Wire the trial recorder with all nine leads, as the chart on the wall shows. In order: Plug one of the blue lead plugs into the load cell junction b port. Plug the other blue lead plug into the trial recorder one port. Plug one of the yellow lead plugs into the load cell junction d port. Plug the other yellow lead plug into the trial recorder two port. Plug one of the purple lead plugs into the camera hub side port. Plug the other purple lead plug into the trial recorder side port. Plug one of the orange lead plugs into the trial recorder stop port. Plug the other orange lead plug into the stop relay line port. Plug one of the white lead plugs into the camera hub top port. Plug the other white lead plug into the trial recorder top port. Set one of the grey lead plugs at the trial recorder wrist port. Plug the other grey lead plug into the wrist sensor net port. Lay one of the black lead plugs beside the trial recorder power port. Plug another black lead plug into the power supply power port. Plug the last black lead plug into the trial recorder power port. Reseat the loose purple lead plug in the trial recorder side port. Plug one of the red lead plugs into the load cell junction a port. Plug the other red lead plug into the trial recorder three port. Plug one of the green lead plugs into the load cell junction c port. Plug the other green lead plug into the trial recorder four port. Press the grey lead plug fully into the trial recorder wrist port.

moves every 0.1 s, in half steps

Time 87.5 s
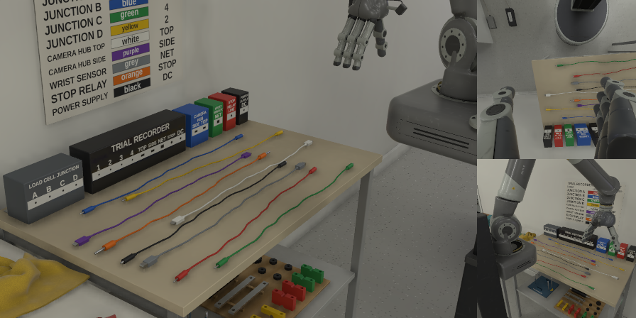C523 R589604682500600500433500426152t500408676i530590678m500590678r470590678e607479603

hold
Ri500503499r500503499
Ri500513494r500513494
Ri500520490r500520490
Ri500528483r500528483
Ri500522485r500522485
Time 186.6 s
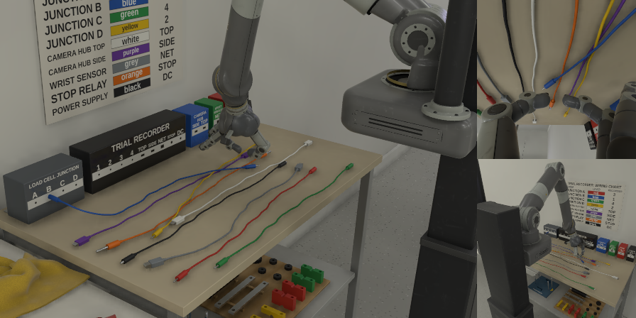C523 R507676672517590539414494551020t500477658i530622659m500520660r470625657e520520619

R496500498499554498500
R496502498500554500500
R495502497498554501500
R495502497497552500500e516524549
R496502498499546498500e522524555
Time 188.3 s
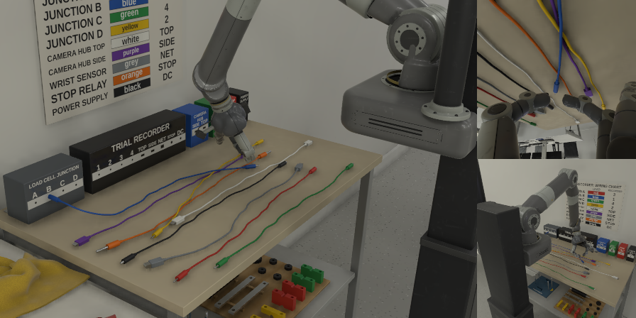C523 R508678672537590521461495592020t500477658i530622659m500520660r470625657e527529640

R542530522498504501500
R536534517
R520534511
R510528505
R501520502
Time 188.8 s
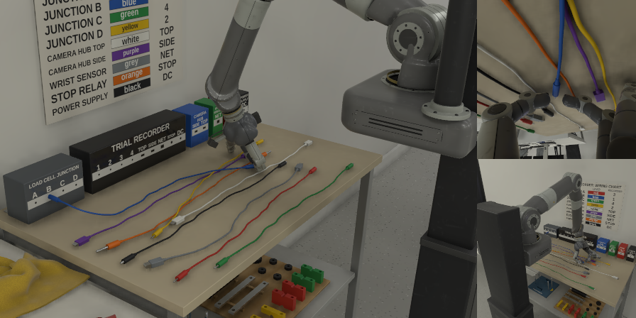C523 R516687676538591520463495593020t500477658i530622659m500520660r470625657e528534645

R492510497i500502498
R483504493500500500500i500502498
R477504491i500503498
R475504490i500503497
R475504490i500503497
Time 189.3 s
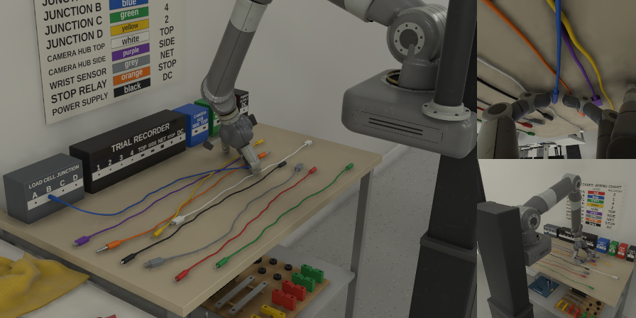C523 R512687674537591520463494593019t500478657i530625657m500520660r470625657e527536644

R475504490i500501498e497512503
R477502491i500499500e501512507
R479502491i500499501e502508506
R488504495t500499501
R495504497i500502499
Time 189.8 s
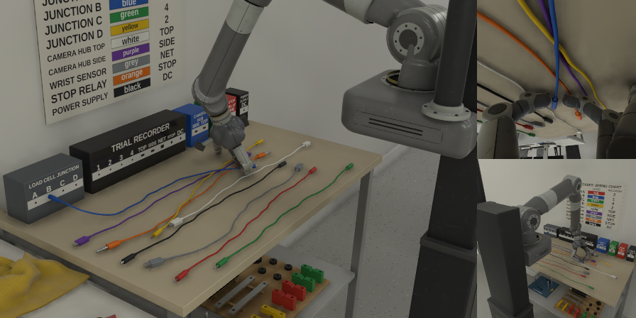C523 R507687672537591520463495593019t500478657i530626656m500520660r470625657e527538645

Ri500499501
hold
Rt500498502
hold
hold
Ri500499502
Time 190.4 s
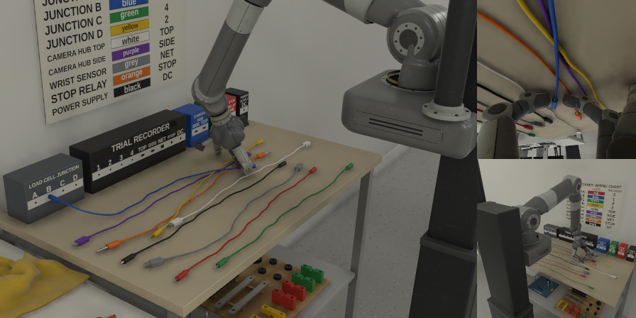C523 R507687672537591520463495593019t500478657i530625656m500520660r470625657e527538645

R496504498t500503501m500496500
Rt500504501i500499501m500495500
hold
Rt500504500m500495500
Rm500495500
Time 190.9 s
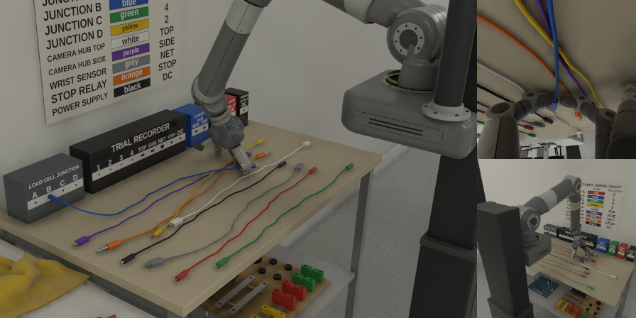C523 R506687672537591520463494593009t500482657i530624657m500514660r470625657e527538644

Rt500503500m500495500
Rt500503500m500495500
Rt500503501m500495500
Rt500503501m500496500
Rt500504501
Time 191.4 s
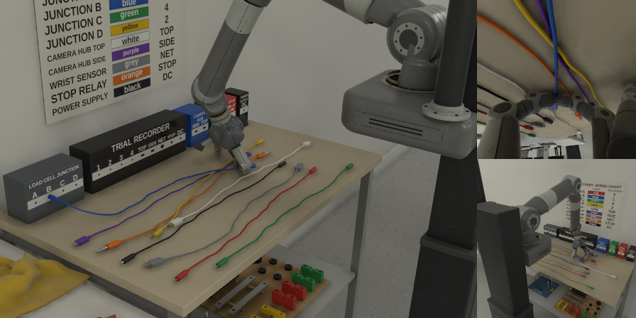C523 R506687672537591520463494593000t500485658i530624658m500509661r470625657e526538644

Rt500500499m500497498r500499501
Rt500501498i500497503m500494496r500494505
Rt500502498i500492507m500492495r500493506
R500500497i500489509m500493496r500493506
R500496497t500504498r500492506
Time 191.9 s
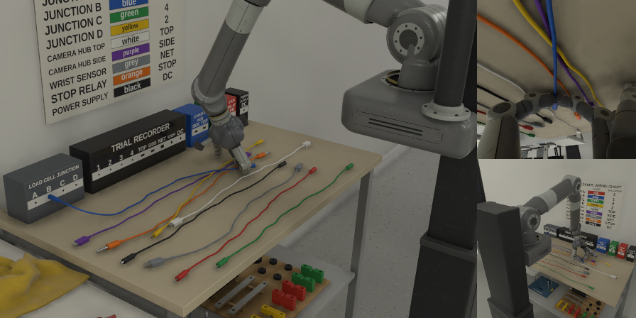C523 R506687673537591521463494593000t500485658i530621660m500508660r470618663e526538644

R500492497i500490508r500492506
R503490497r500492506
R502484499i500492506r500492505
R500478500i500492506r500492505
R500476500t500503499m500495498
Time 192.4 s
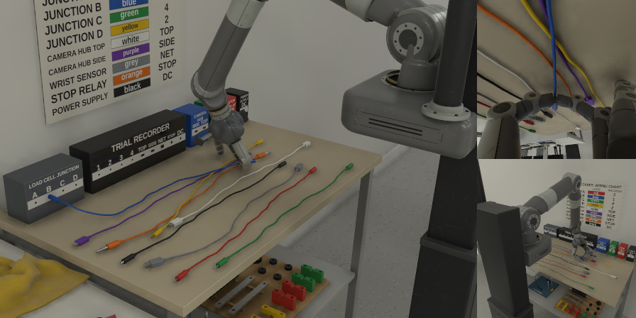C523 R506683672537591520463494593000t500485657i530610669m500508660r470606671e528535644

R502478499t500502499i500499500m500497498r500496502
R500486500i500504497r500500499
Rm500497498r500502498
Ri500501499r500505497
Ri500500499
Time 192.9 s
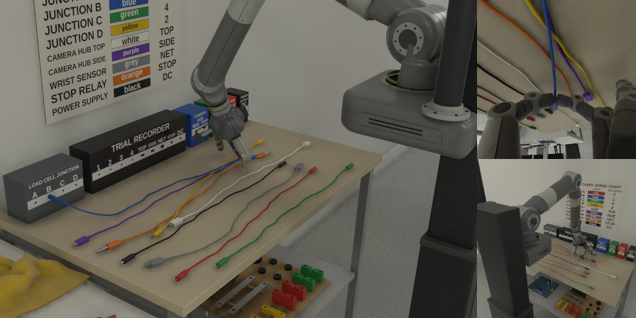C523 R506680672537591520463495593000t500485658i530611668m500509660r470606670e529533644

hold
Ri500498501r500502499
hold
hold
R497490497500498500500t500503498i500498502m500495497r500498501
R492480494500494500500t500504498i500493504m500494497r500494503
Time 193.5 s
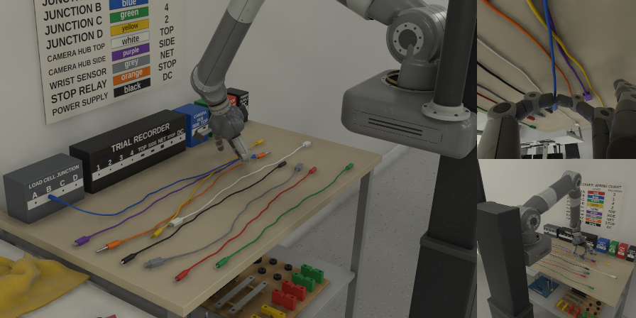C523 R506679672537591521462495592000t500485658i530609669m500509660r470608669e529532644

R485478486501484502500i500492505r500492505
R481480482501474502500m500493497r500492505
R476482478501470502500i500494503r500492504
R473486475501468502500t500505497m500492495r500495502
R471486475501466502500t500506497i500496502m500490494r500497501
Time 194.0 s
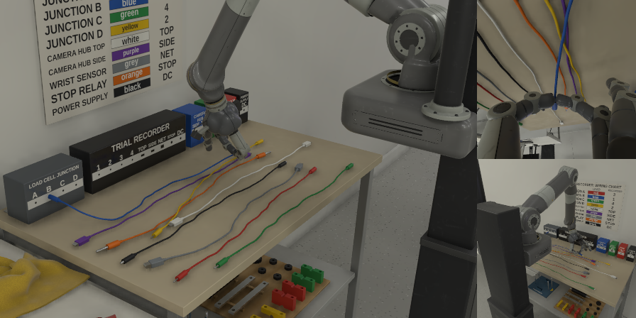C523 R500674667529591530439493579000t500485658i530598675m500508661r470597675e528526638

R469488474501466502500t500507496i500496502m500489493r500498501
R468490472501468502500t500508495m500488492e488484471
R468492472501468502500t500509495m500486491r500498501
R467492471501468502500
R467494471500468503500
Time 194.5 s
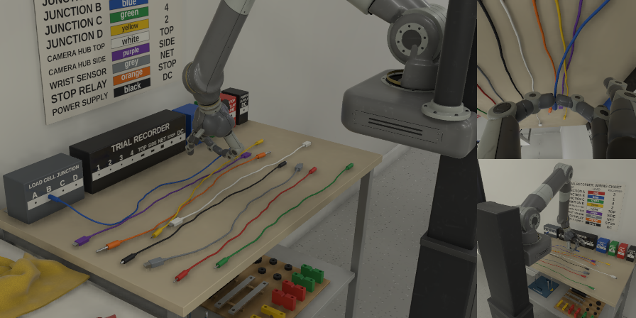C523 R491672660518591538420492559000t500485658i530595676m500508661r470595676e526522632

R467494471500468503500
R465494472500466503500
R467494471500466503500
R467496471500468503500
R464496470500468503500
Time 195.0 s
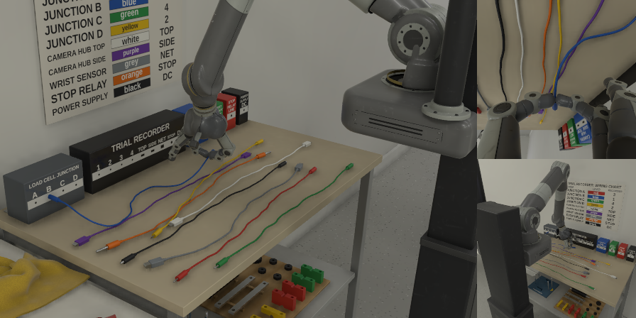C523 R482670652504591541405490531000t500485658i530595676m500508661r470595676e525520627

R463496469500468503500
R462496472500468503500
R462498472500468503500
R462498472500466503500
R461498470500466503500
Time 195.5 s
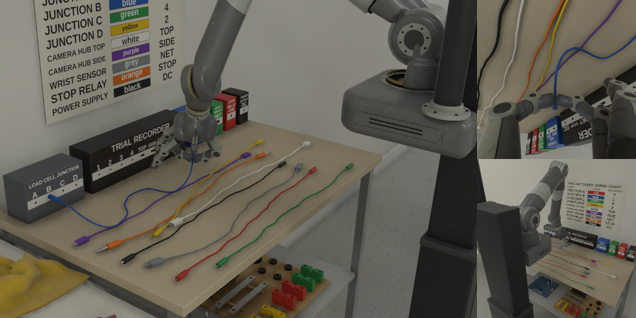C523 R470670643488591539401488497000t500485658i530595676m500508661r470595676e523519625

R461498470498468504500
R461500470497468503500
R460500472498466501500
R460500472500466503500
R458500470498468504500
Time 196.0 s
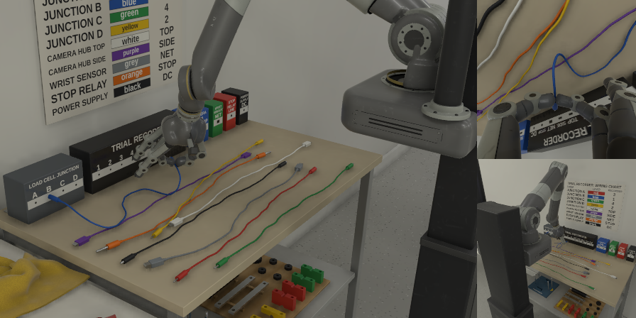C523 R458670634475591532407486466000t500485658i530595676m500508661r470595676e523520624

R457502469497468503500
R457502471498468501500
R455504473498466501500
R452504472497466503500
R451504474497468503500
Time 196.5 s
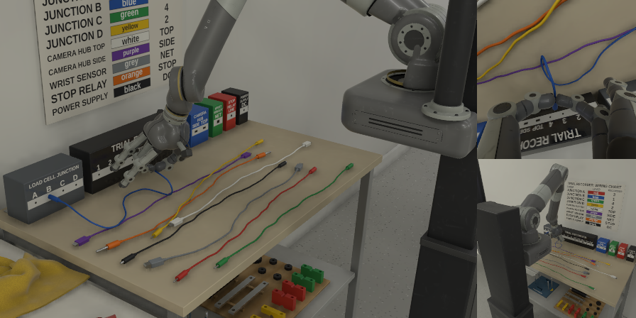C523 R446671626465591521422484439000t500485658i530595676m500508661r470595676e521524625

R450504472497468503500e494524511
R445506473498468501500e493528514
R445510479498472501500
R443510483497480503500
R447512490498490501500
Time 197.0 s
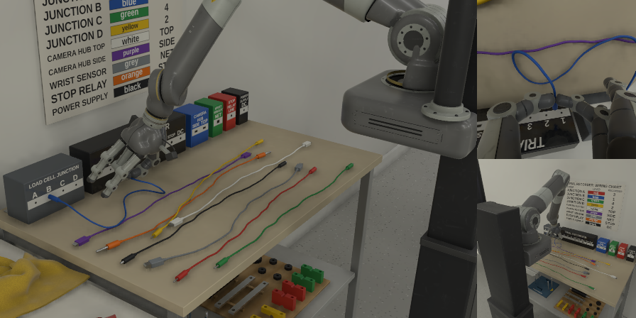C523 R430673619461591510439483422000t500485658i530595676m500508661r470595676e518532628

R452514497
R464512502t500508495i500499500m500487492
R478508506t500506497m500491495r500499500
R490504506t500505497i500499500m500493495
Rm500493496
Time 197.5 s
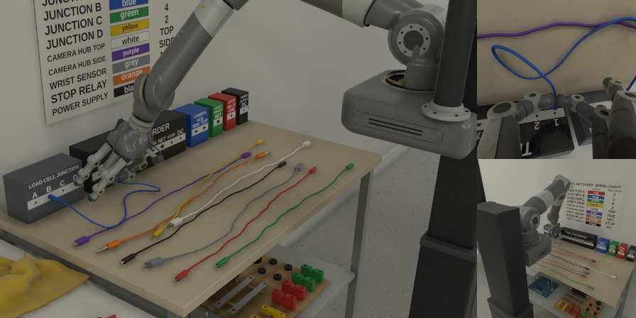C523 R423676620461591510440483422000t500485658i530594677m500508661r470594676e516540629

hold
Rt500504498
Ri500501500
hold
hold
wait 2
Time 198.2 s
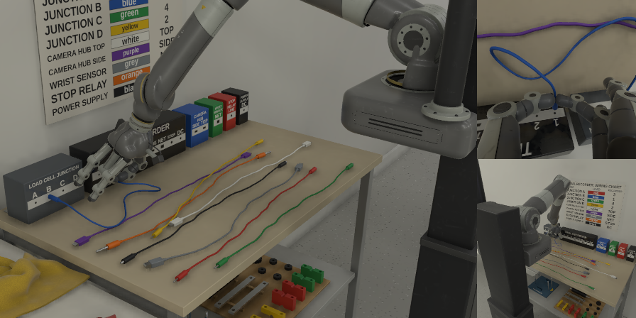C523 R423676620461591510440483422000t500485658i530595676m500508661r470594676e515540629

R500500500500498500500e504506510
Re511514528
Re514524538
Re517528541
Re517532541
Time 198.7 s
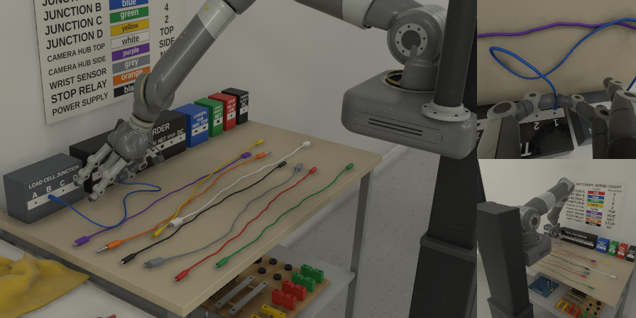C523 R424676620461591510440483422000t500485658i530595677m500508661r470594676e518544636

Re518532540
Re517538538
Re519538537
Re520540535
Re522542534
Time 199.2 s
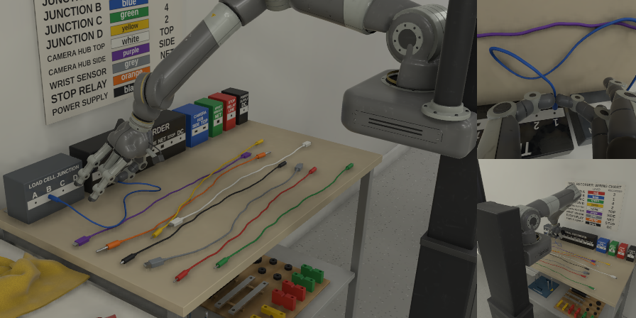C523 R423676620461591510440483422000t500485658i530595677m500508661r470594676e523554646

Rt500505497r500501500e518548530
Re518548527
Re519550526
Rt500504498e521552524
hold
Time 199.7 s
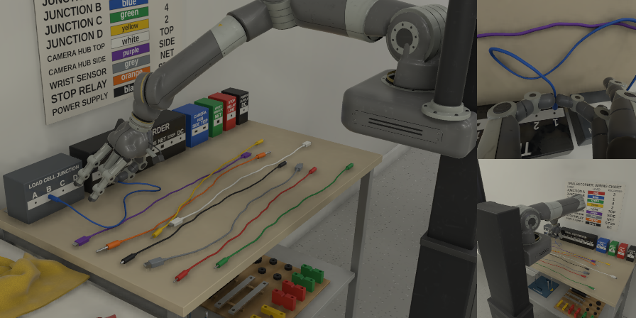C523 R423676620461591510440483422000t500485658i530595677m500508661r470595676e529568654

R500500500
hold
R498500501
R495500507
R494500508
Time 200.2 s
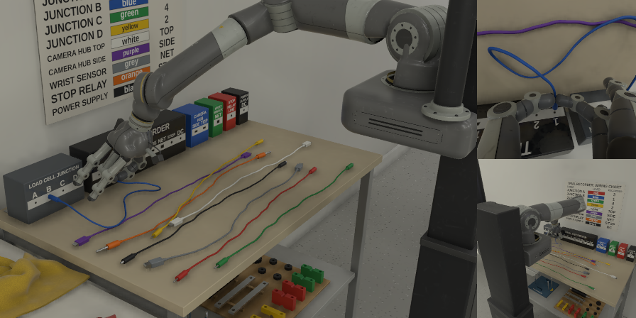C523 R423676620461591510440483422000t500485658i530595677m500508661r470595676e529569654

R491500508
R490500506e530594519
Re531592521
R498502510501500502500t500505497
R495500507
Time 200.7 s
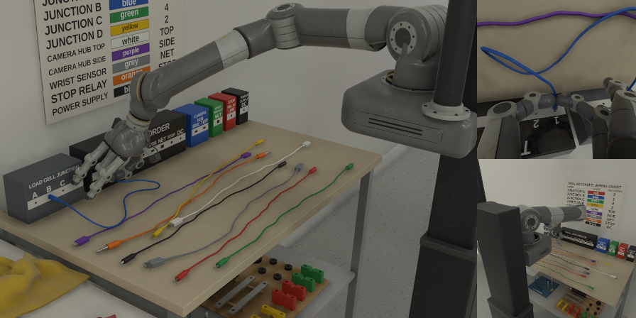C523 R421676622461591510441483421000t500485658i530595677m500508661r470595676e532581656

R494502502
R493500504t500504498
R494502500e488472492
R494500500500498503500t500505497m500492495
R494496505m500491495
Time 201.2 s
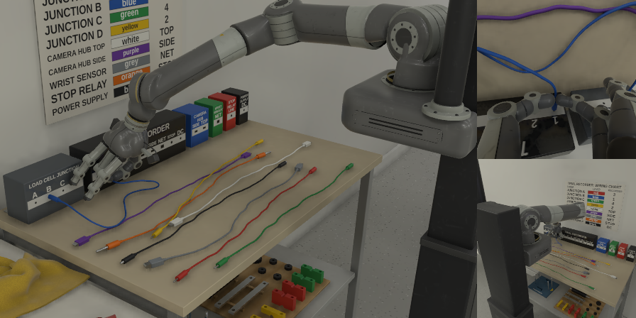C523 R420677622460591510441483421000t500485658i530595677m500509661r470595676e530577655

Rt500506496m500489493
R498498507t500507496m500488493
Rt500508495m500487491
Rt500509495m500485491
hold
